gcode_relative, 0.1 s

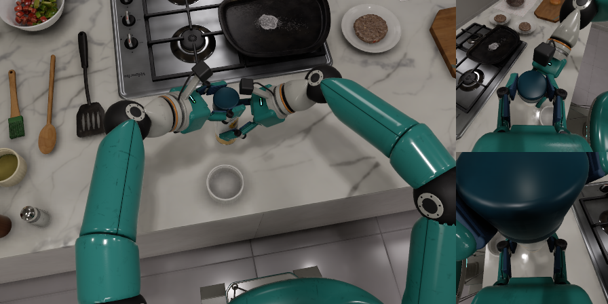R 566 83 154, 8 79 -61, 99 -10 -1, 51. L 568 78 258, 36 -75 -56, -91 -43 0, 51. Camera 200 142 954, 35 -6 -94, -17 -98 0

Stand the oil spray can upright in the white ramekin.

T1 G91 G1 X0.0 Y0.0 Z0.0 A0.0 B0.0 C0.0 S41.4
T2 G91 G1 X-0.2 Y-0.1 Z2.1 A0.0 B0.0 C0.0 S41.9
